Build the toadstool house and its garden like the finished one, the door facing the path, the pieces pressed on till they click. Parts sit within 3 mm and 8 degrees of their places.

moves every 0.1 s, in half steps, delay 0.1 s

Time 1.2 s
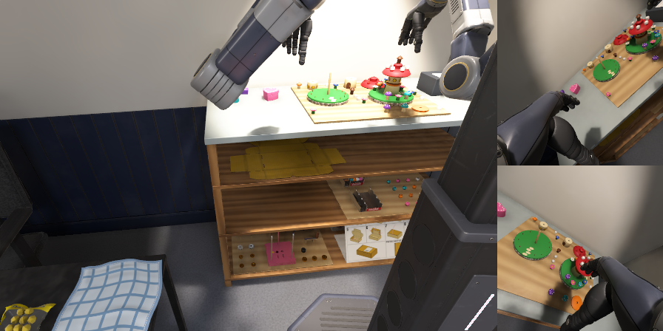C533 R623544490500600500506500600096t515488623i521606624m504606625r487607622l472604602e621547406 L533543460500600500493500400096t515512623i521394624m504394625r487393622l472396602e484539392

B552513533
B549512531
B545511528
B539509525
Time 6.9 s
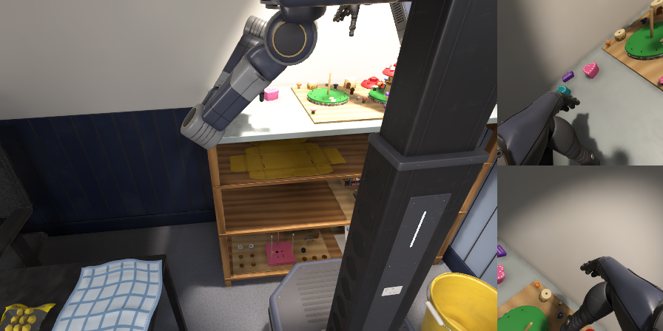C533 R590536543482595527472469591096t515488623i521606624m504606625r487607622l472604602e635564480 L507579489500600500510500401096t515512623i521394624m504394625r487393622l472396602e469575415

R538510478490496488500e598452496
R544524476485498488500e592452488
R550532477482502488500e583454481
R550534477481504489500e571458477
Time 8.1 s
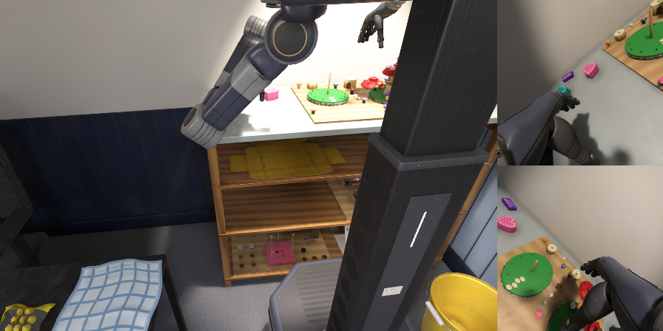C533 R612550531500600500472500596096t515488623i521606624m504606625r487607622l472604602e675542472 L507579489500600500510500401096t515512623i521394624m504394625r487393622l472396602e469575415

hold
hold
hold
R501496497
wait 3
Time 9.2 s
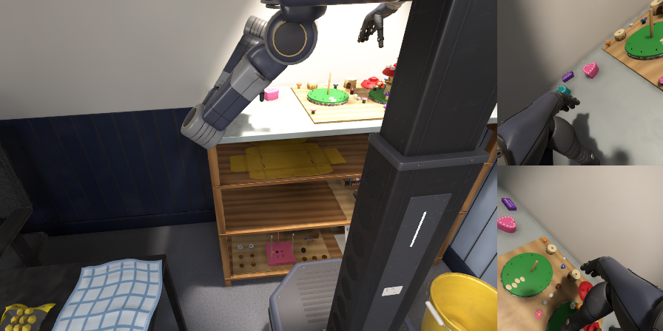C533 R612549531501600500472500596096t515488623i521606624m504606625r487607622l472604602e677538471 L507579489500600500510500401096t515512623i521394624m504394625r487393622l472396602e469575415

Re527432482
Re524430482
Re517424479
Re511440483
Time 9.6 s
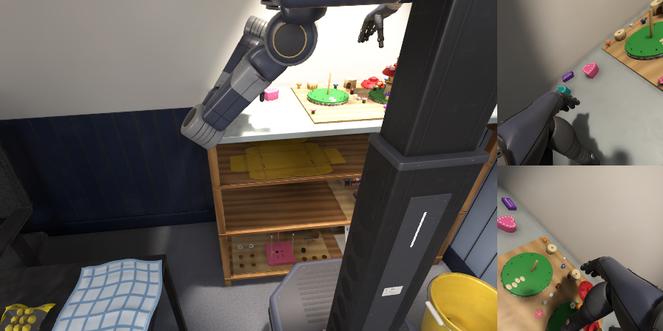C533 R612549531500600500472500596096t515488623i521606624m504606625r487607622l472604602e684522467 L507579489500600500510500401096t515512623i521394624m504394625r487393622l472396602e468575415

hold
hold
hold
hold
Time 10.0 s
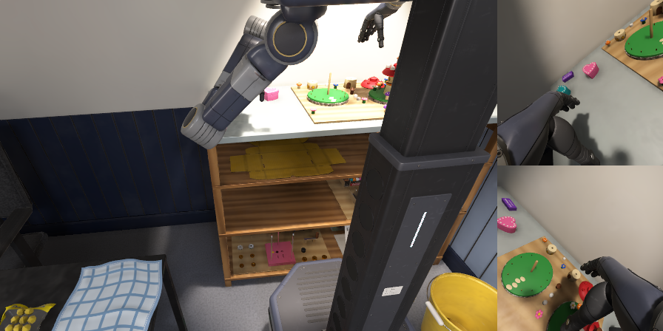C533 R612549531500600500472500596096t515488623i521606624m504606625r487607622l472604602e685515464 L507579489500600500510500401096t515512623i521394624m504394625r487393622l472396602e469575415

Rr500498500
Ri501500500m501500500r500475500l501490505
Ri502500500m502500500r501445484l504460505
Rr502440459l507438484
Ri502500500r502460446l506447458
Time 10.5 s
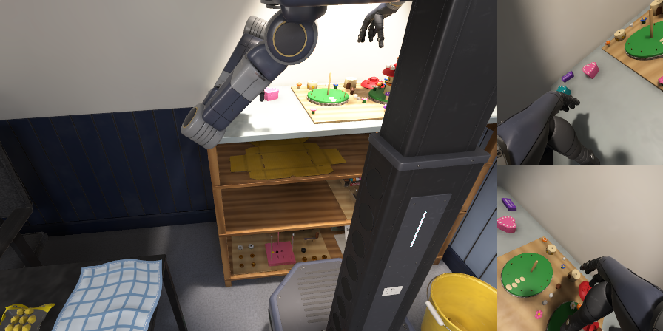C533 R612549531500600500472500596096t515488623i522605624m505606625r488566616l474579610e685515464 L507579489500600500510500401096t515512623i521394624m504394625r487393622l472396602e469575415

Rl503473456
hold
Rl500501489
Rt500505501i500492501m500495500r500500498
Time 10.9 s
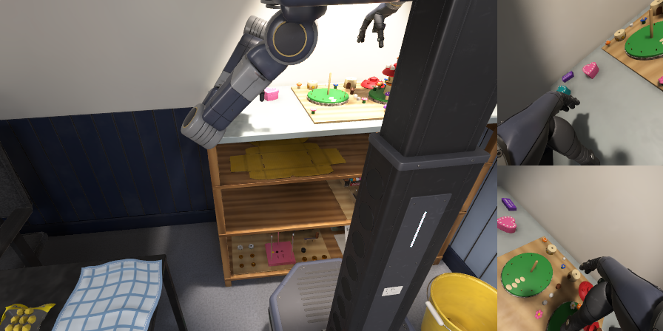C533 R612549531500600500472500596096t515488623i524605624m506606625r490540567l478538564e685515464 L507579489500600500510500401096t515512623i521394624m504394625r487393622l472396602e469575415

R501496497t500512501i500485501m500488500
R501492497i500486501m500488500
R501490497t500513500i500489500m500488500
R499496496t500513500i500489500m500488500
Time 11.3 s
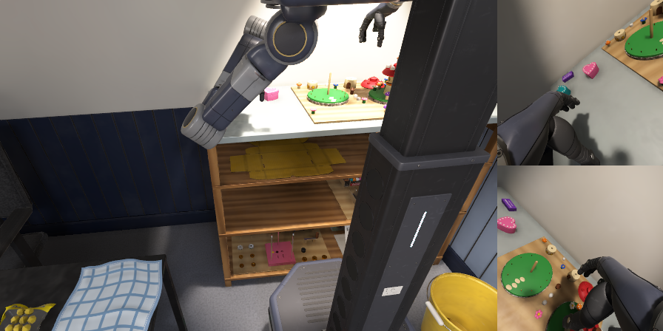C533 R612548531500600500472500596079t515499624i524591626m506595625r490540566l478539560e685514464 L507579489500600500510500401096t515512623i521394624m504394625r487393622l472396602e469575415

R500506493t500514500i500489500m500488500
R500516493t500513500i500489500m500488500
R502526492t500512500i500488500m501488500e507508493
R501534490t500510500i500495500m501488500
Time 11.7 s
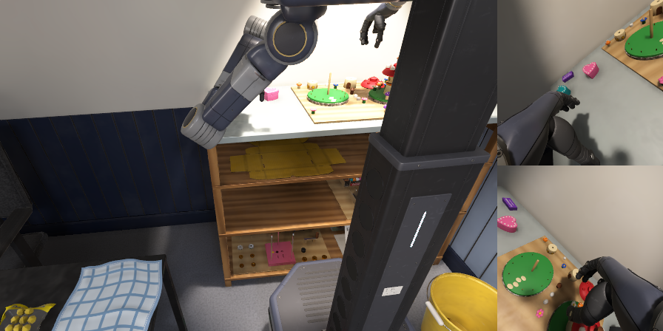C533 R612551530500600500472500596050t515515624i524578626m506580625r490540566l478539560e685515464 L507579489500600500510500401096t515512623i521394624m504394625r487393622l472396602e469575415

R501542487t500503500i500494500m500495500
R501548487t500502500m500496500
R501550487t500499500i500498500m500499500
R501552487t501512498i499493498m500492498r500500499l501500498e506526491
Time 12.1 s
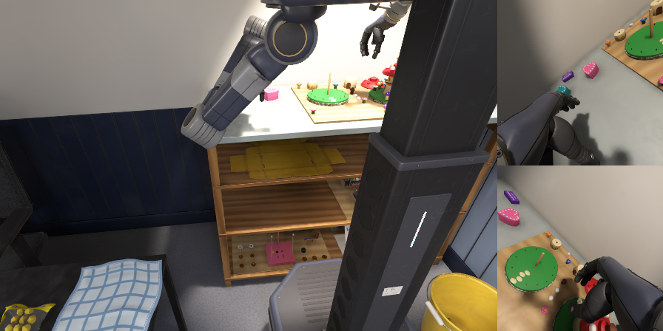C533 R612561528500600500472500596036t515521624i524570626m506572625r490540566l478539560e687520462 L507579489500600500510500401096t515512623i521394624m504394625r487393622l472396602e469575415

R501552487t500503500i500500499m500499500r501500500l501500499e506524491
R502552484t501511498i499495499m500495499r500500499e507530488
R502550484t499496501i500504501m500503501r500500501e505530490
R502550484e505526490
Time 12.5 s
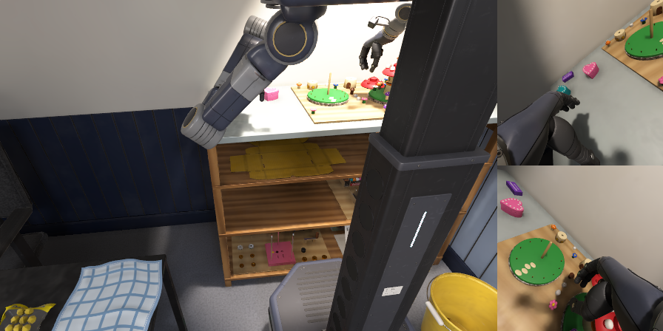C533 R613573525500600500472500596024t516529623i523567625m506567625r490540565l479539559e688526460 L507579489500600500510500401096t515512623i521394624m504394625r487393622l472396602e469575415

R502552484e505528490
R500550486
R501546487
R502540489
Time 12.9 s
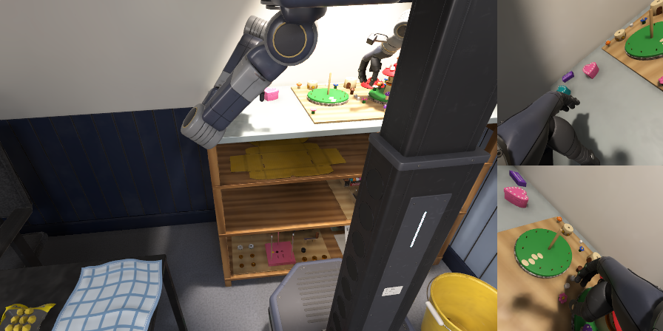C533 R613584522500600500472500596032t515523624i523571625m506570625r490540566l479539559e689532458 L507579489500600500510500401096t515512623i521394624m504394625r487393622l472396602e468575416

R502532492
R499524496
R501516497
R502510499
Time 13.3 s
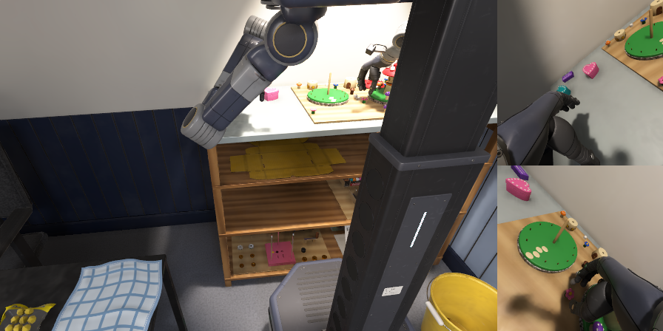C533 R613591521500600500472500596032t515523624i523571625m506570625r490540566l479539559e689537456 L507579489500600500510500401096t515512623i521394624m504394625r487393622l472396602e468575416

hold
hold
R499500498
R499506498
R502516499501500502500
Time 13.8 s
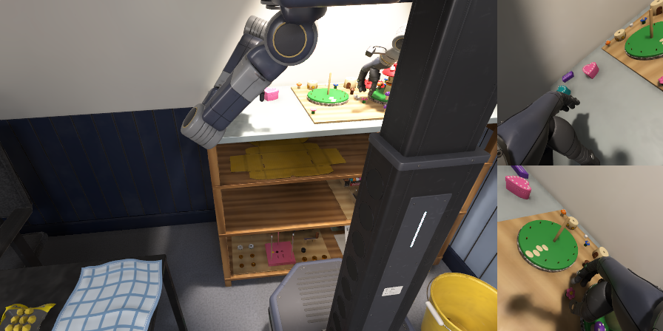C533 R613592521500600500472500596032t515523624i523571625m506570625r490540566l479539559e689538456 L507579489500600500510500401096t515512623i521394624m504394625r487393622l472396602e469575416

R503524501e498508497
R502528499e496510498
R499524498
R502516499
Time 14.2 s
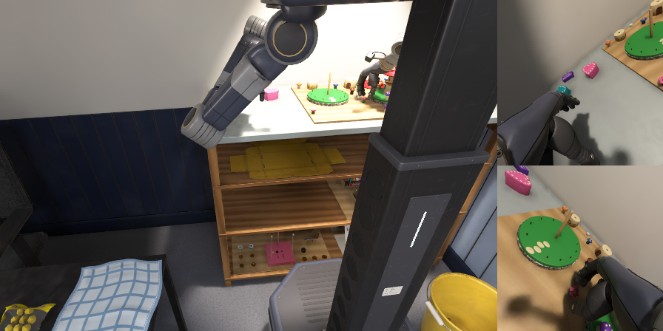C533 R613597521500600500472500596032t515523624i523571625m506570625r490540566l479539559e689541455 L507579489500600500510500401096t515512623i521394624m504394625r487393622l472396602e469575415

hold
R499500498
Rt500505500i500496500m500496500
Rt500506500i500495500m500495500
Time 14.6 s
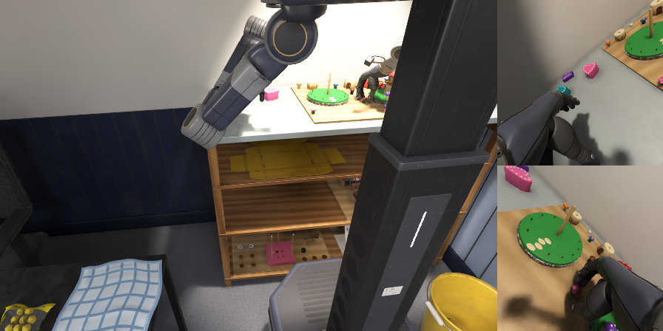C533 R614600521500600500472500596032t515523624i523571625m506570625r490540566l479539559e688542454 L507579489500600500510500401096t515512623i521394624m504394625r487393622l472396602e469575415

Rt500506500i500495500m500495500
Rt500505500i500495500m500495500
Rt500504500i500495500m500495500
Rt500504500i500495500m500495500
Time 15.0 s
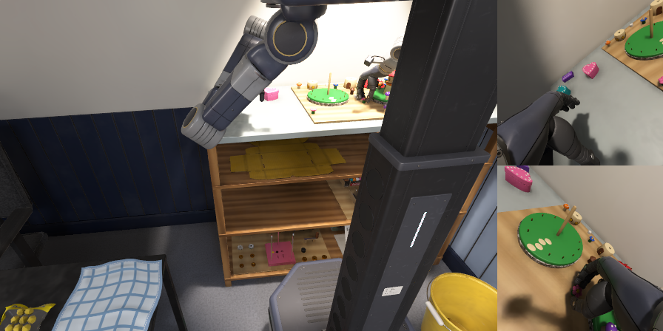C533 R613600521500600500472500596021t515530625i523565625m506565625r490540566l479539559e688542454 L507579489500600500510500401096t515512623i521394624m504394625r487393622l472396602e469575415

Rt500502499i500499499m500499499
Rt501508498i500498499m500497499r500500499
Rt501513496i499495498m500495497r500500497l500500498
Rt501515495i499493498m499493497
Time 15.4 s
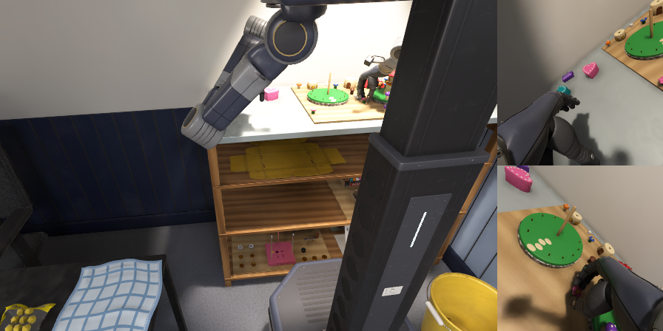C533 R613600521500600500472500596018t515530625i524563625m506563625r490540566l479539559e688542454 L507579489500600500510500401096t515512623i521394624m504394625r487393622l472396602e469575415

R501498497r500500497l501500497
R501490497t501514496i499492498r500500497
R496482498m500493497l501501497
R480478499r500500497
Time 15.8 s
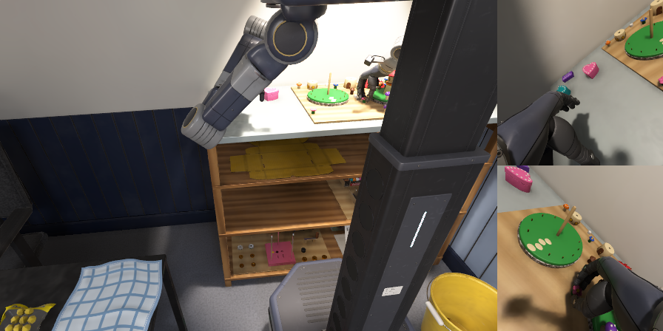C533 R613599521499600500472500596016t515532624i524563625m506563625r490540562l479539556e689542454 L507579489500600500510500401096t515512623i521394624m504394625r487393622l472396602e469575415

R461478499
R439476502i499493498r500501497l500500498
R425476502e456492565
R425476502500498500500
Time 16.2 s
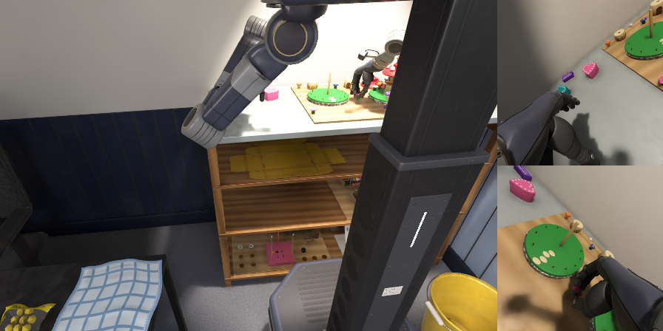C533 R605594522499600500472500596016t515532624i524563625m506562625r490540559l479540554e684541461 L507579489500600500510500401096t515512623i521394624m504394625r487393622l472396602e469575415

R433478501r500501498l500501498
R454488499
R476496499
R489500498r499501499l500501499
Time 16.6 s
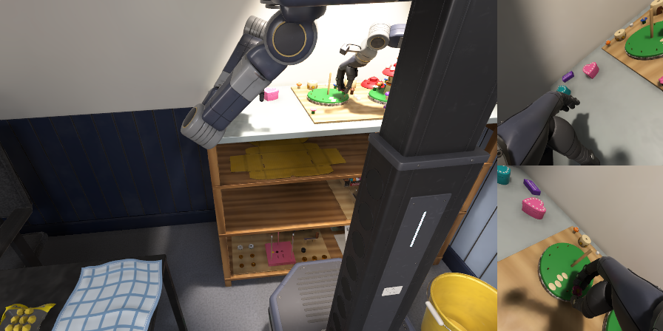C533 R591590522500600500472500596016t515532624i524563625m506562625r490541557l479541552e675540473 L507579489500600500510500401096t515512623i521394624m504394625r487393622l472396602e469575415

hold
hold
hold
hold
R502504499500498500500
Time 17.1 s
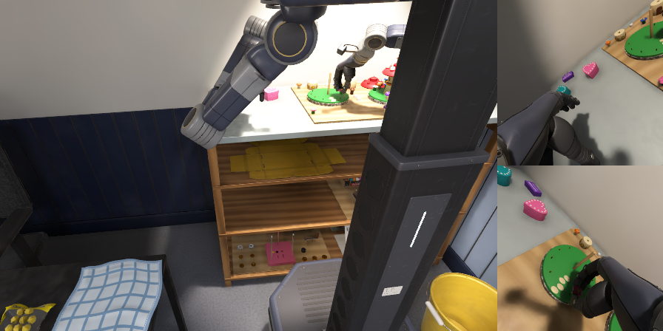C533 R589590522500600500472500596016t515532624i524563625m506562625r490542556l478542551e673540474 L507579489500600500510500401096t515512623i521394624m504394625r487393622l472396602e469575415

R502510499500496500500
R502514499
R502516499
R502516499
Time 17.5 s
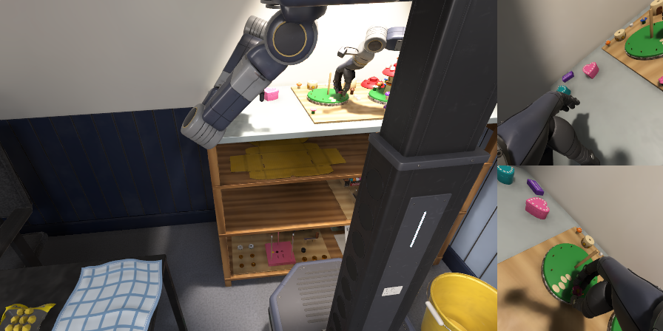C533 R590593522500600500470500595016t515532624i524563625m506562625r490542556l478542551e674542473 L507579489500600500510500401096t515512623i521394624m504394625r487393622l472396602e469575415

R502512499t500510497i499494498m500495498r500501500
Rt500504499i500498499m500498499e499494503
R501500497t500499500i500501500m500501500r500499500
Rt500498500i500502500m500502500r500499500
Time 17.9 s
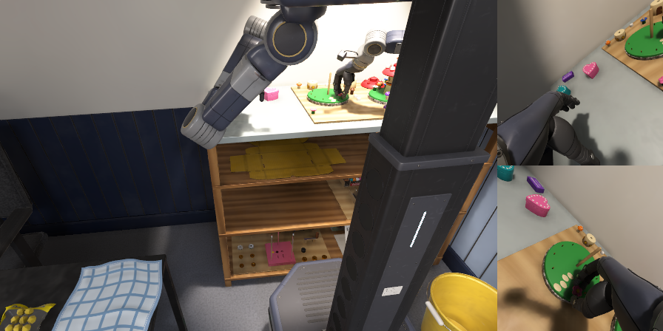C533 R590595523500600500470500595017t515531624i524563625m506563625r490543556l478542551e674542473 L507579489500600500510500401096t515512623i521394624m504394625r487393622l472396602e469575415

Rt500497500i500503500m500503500
Rt500496500i500504500m500504500
hold
Rr500499502l501498502
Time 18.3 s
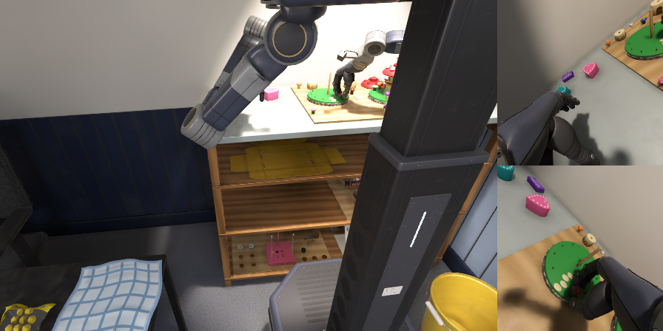C533 R590595522500600500470500595025t515527624i524567625m506567625r490542556l478542551e674542473 L507579489500600500510500401096t515512623i521394624m504394625r487393622l472396602e469575415

Rr500499506l501498505
Rt500499500
R502496499
R502490499r500500502l500500503
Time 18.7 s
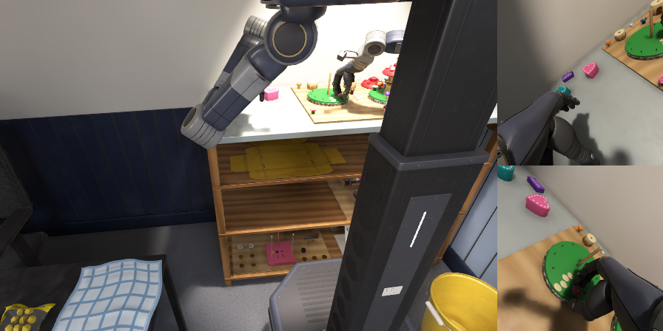C533 R590595522500600500470500595027t515526624i524568625m506568625r490541561l479540555e674542473 L507579489500600500510500401096t515512623i521394624m504394625r487393622l472396602e469575415

R499486498t500504500i500496500m500496500r500500504l500500504
R499484498t500505500i500495500m500495500
R502484499t500505500i500495500m500495500r500500503
R502488499t500504500i499495500m500495500
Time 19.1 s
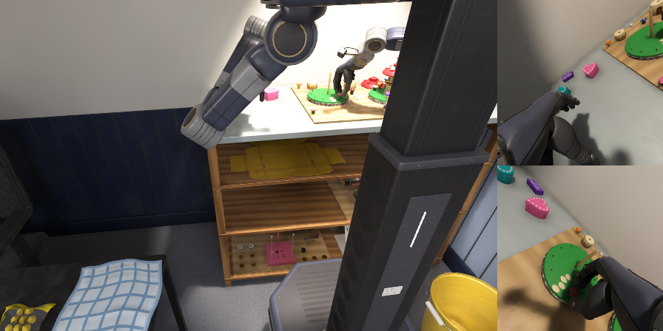C533 R590592523500600500470500595020t515529624i524564625m506564625r490540565l478539559e674541473 L507579489500600500510500401096t515512623i521394624m504394625r487393622l472396602e469575415

R502492499t500504500i500495500m500495500
Rt500504500i500495500m500495500
Rt500504500i500495500m500495500
R499500498t500504500i500494500m500495500
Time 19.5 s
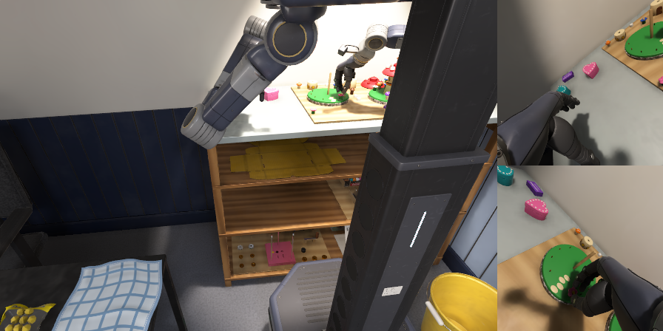C533 R590591523500600500470500595010t515534624i524558626m506558625r490540566l478540559e674540473 L507579489500600500510500401096t515512623i521394624m504394625r487393622l472396602e469575415

R499502498t500504500i500494500m500495500
R501508497t500504500i500494500m500495500
R501512497t500505500m500496500
R502514499t500505500
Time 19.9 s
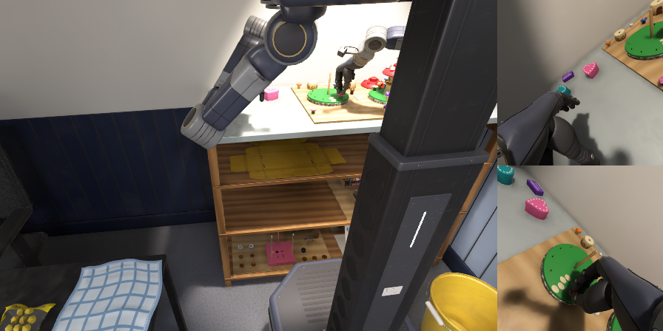C533 R589592523500600500470500595000t515538624i524552626m506552625r490540566l478540559e674541473 L507579489500600500510500401096t515512623i521394624m504394625r487393622l472396602e469575415

R501518497499498498500t500501500i500498500
R501524497t500508498i499497499m500497499r500500499
R502526499t500509497i498494498m500496498r500500497l501500498
Ri499495498
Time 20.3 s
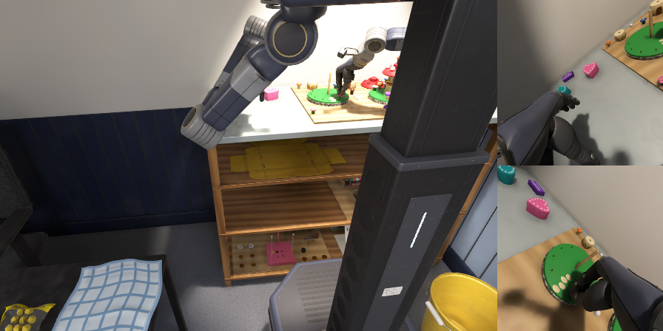C533 R589592522500600501469499595000t514540625i524549625m506550625r490540566l478539559e673541473 L507579488500600500510500401096t515512623i521394624m504394625r487393622l472396602e469575415

R504526499r500500497l500500497
Rr500501497
Rl500500498
R503524501
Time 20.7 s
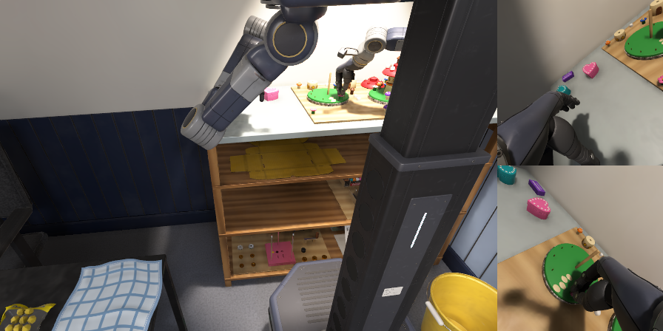C533 R589592522500600500469500595000t514541624i524548625m506549625r490541562l478540556e673542473 L507579488500600500510500401096t515512623i521394624m504394625r487393622l472396602e469575415

R503510501
R502496499500500500500t501507498i499497499
R502490499t501501499i500503501m500503500r500500501l500500501e503490501
R506484501t501491500i500513502m500513501r500499503l500500502
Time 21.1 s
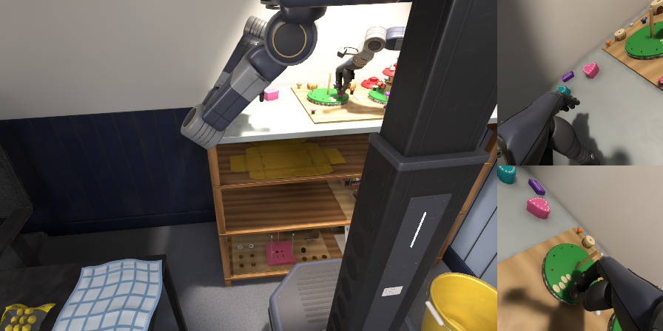C533 R589592523500600500469500595000t515541624i524548625m506550625r490541561l479540555e673541473 L507579489500600500510500401096t515512623i521394624m504394625r487393622l472396602e469575415

R518482512t500483500i500521500m500519500r500498504l501499503
R532484531i500519500m500517501
R551488553t500489500m500510500r500500502l500500502
R564490565i499505500e522484483
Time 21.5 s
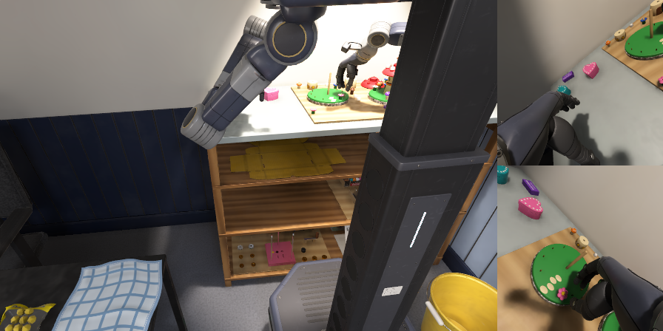C533 R595589528500600500469500595027t515526624i524568626m507568625r490539565l479539558e676539472 L507579488500600500510500401096t515512623i521394624m504394625r487393622l472396602e469575415

R573492567r500501501e521482484
R576494565e516486487
R579496563
R582496559
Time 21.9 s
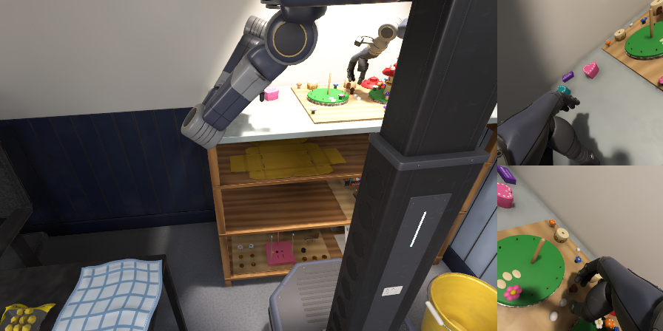C533 R611588543500600500469500595032t515523624i523570626m507570625r490540566l478539559e680535469 L507579489500600500510500401096t515512623i521394624m504394625r487393622l472396602e469575415

R584498552
R588500547e508500490
R591502544e508498490
R593502540
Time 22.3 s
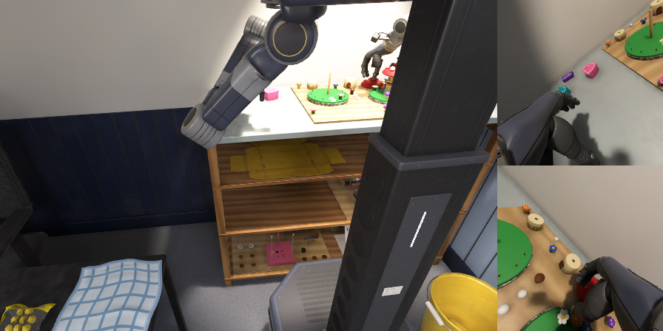C533 R630587555500600500469500595032t515523624i523570626m507570625r490540566l478539559e683535466 L507579489500600500510500401096t515512623i521394624m504394625r487393622l472396602e469575415

R594504534
R595506529
R589506523e498506501
R580508520e496502505
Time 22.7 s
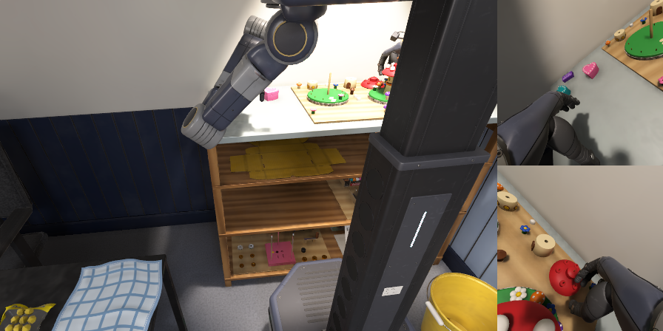C533 R652589563499600500469500595032t515523624i523570626m507570625r490540566l478539559e684538464 L507579489500600500510500401096t515512623i521394624m504394625r487393622l472396602e469575415

R556508513
R532508505
R514504500
hold
